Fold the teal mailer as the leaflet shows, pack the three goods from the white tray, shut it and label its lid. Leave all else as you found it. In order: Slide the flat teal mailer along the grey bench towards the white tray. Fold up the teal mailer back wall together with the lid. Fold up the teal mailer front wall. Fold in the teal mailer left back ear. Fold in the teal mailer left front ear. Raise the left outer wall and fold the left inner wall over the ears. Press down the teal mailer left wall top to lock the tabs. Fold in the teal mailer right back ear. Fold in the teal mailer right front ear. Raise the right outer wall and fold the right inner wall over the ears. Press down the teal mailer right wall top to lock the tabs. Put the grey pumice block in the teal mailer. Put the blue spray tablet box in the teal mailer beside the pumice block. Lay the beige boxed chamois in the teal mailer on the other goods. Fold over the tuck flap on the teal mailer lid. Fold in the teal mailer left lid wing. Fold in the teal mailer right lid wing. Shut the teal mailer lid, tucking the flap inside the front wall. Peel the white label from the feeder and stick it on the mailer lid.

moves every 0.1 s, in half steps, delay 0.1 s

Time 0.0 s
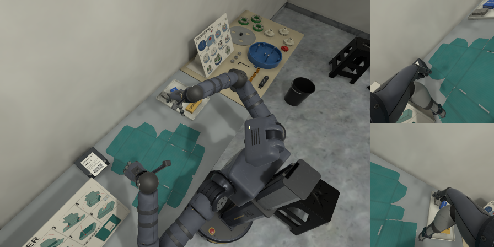C559 R500715404500600500432500573096t515488623i521606624m504606625r487607622l472604602e580687433 L463728317500600500568500427096t515512623i521394624m504394625r487393622l472396602e484728235

hold
R500498500 L500498500
R500492500e500494500 L500494500e500494500
R500486500e500486500 L500486500e500486500
R500480500e500478500 L500480500e500480500
R503474500e500474500 L503474500e500474500
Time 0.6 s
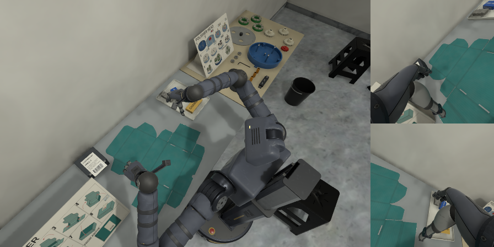C559 R500713404500600500432500573096t515488623i521606624m504606625r487607622l472604602e580686433 L463726317500600500568500427096t515512623i521394624m504394625r487393622l472396602e484727235

R501468501e500468500 L503468500e500468500
R500462500e500462500 L500460500e500462500
R500454500e500456500 L500454500e499456501
R501450499e499454499 L500450500e499452501
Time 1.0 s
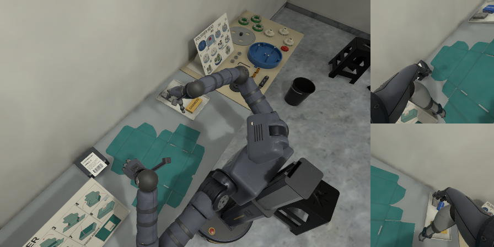C559 R500706404500600500432500573096t515488623i521606624m504606625r487607622l472604602e580679433 L463719317500600500568500427096t515512623i521394624m504394625r487393622l472396602e483720236

R500448500e500452497 L500448500e499450501
R500452500e501454499 L500452500e499454501
R500458500e500458500 L500458500e500458500
R500458500e500458500 L500458500e500458500
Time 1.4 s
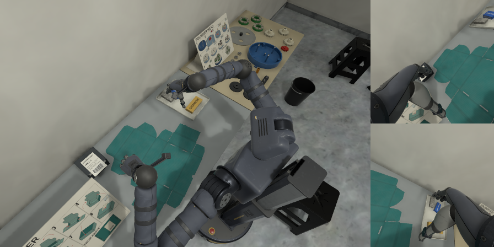C559 R500695404500600500432500573096t515488623i521606624m504606625r487607622l472604602e580669432 L463708317500600500568500427096t515512623i521394624m504394625r487393622l472396602e483709236

R500460500e500460500 L500460500e501460499
R501460501e500460500 L501460501e500460500
R503462500e501462501 L501462501e500460500
R500462500e500462500 L500462500e500462500
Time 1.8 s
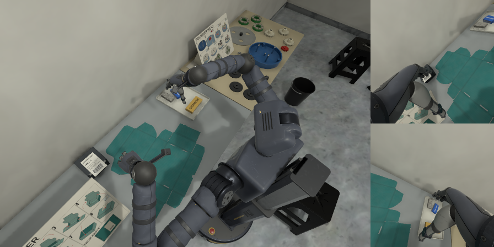C559 R500687404500600500432500573096t515488623i521606624m504606625r487607622l472604602e580660432 L463700317500600500568500427096t515512623i521394624m504394625r487393622l472396602e483701236

R500462500e500462500 L500462500e500464500
R500458500e500460500 L500458500e500460500
R500460500e500460500 L501458499e500458500
R500460500e500460500 L501460499e500460500
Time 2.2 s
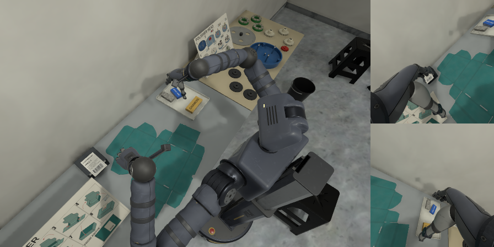C559 R500678404500600500432500573096t515488623i521606624m504606625r487607622l472604602e580652432 L463691317500600500568500427096t515512623i521394624m504394625r487393622l472396602e483692236

R501462499e500460500 L500462500e500462500
R501460499e500460500 L500460500e500460500
R501460501e500462500 L500460500e500460500
R501464501e501464501 L501464501e500462500
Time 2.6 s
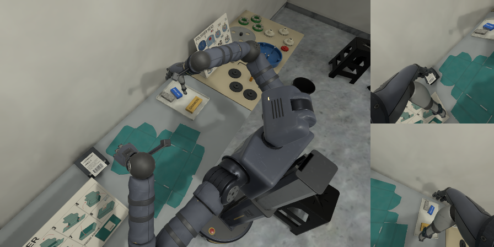C559 R500670404500600500432500573096t515488623i521606624m504606625r487607622l472604602e580643432 L463682317500600500568500427096t515512623i521394624m504394625r487393622l472396602e483684236

R500464500e500464500 L501464501e500464500
R500466500e499464501 L500464500e500464500
R500460500e500460500 L500460500e500460500
R500458500e500460500 L500458500e500460500
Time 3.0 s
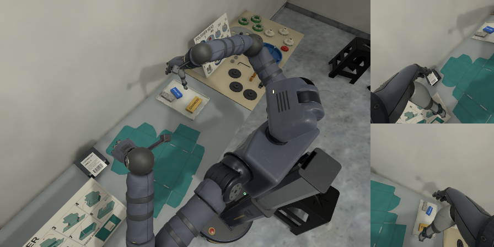C559 R500662404500600500432500573096t515488623i521606624m504606625r487607622l472604602e580635432 L463674317500600500568500427096t515512623i521394624m504394625r487393622l472396602e483675236

R500458500e500460500 L500458500e500460500
R501460501e500460500 L500460500e500460500
R501462501e501460501 L500462500e500462500
R500458500e500458500 L501458501e500460500
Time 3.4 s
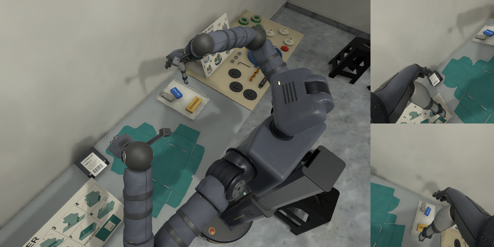C559 R500653404500600500432500573096t515488623i521606624m504606625r487607622l472604602e580626432 L463666317500600500568500427096t515512623i521394624m504394625r487393622l472396602e483667236

R500456500e500456500 L503456500e500456500
R501456499e500458500 L501456499e500456500
R501460499e500460500 L500460500e501460499
R500460500e500460500 L500460500e500460500
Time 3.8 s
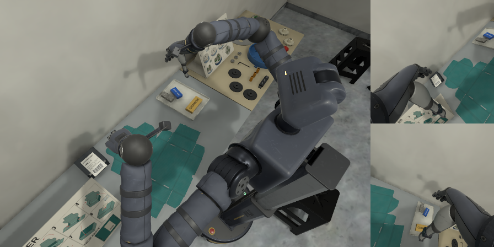C559 R500644404500600500432500573096t515488623i521606624m504606625r487607622l472604602e580617432 L463657317500600500568500427096t515512623i521394624m504394625r487393622l472396602e483658236

R500460500e500460500 L500460500e500460500
R500460500e500460500 L500460500e500460500
R500460500e500460500 L501460501e500460500
R501460501e500460500 L501458501e500460500
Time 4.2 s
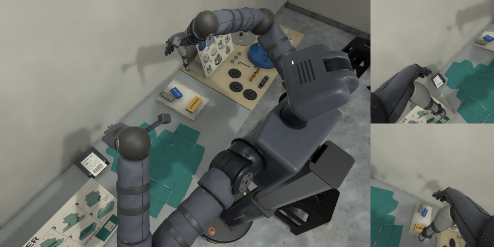C559 R500635404500600500432500573096t515488623i521606624m504606625r487607622l472604602e580608432 L463648317500600500568500427096t515512623i521394624m504394625r487393622l472396602e483649236

R501460501e500460500 L500460500e500460500
R501460501e500460500 L500460500e500460500
R500460500e500460500 L500460500e500462500
R500460500e500460500 L500460500e500460500
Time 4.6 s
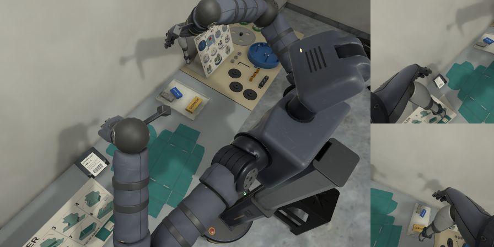C559 R500626404500600500432500573096t515488623i521606624m504606625r487607622l472604602e580600432 L463639317500600500568500427096t515512623i521394624m504394625r487393622l472396602e483640236

R500462500e500462500 L501462499e501462499
R500466500e499464501 L501466499e501466499
R501472499e500466503 L500472500e504470498
R501480499e500474503 L501480501e503476497
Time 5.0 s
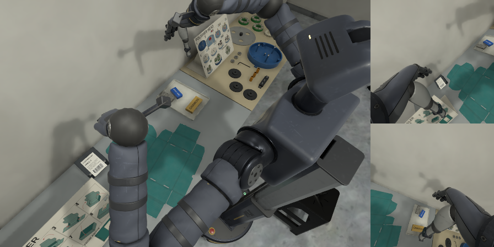C559 R500618404500600500432500573096t515488623i521606624m504606625r487607622l472604602e580592432 L463631317500600500568500427096t515512623i521394624m504394625r487393622l472396602e483632236

R501486501e501486501 L501488501e501486499
L500492500
hold
L500498500
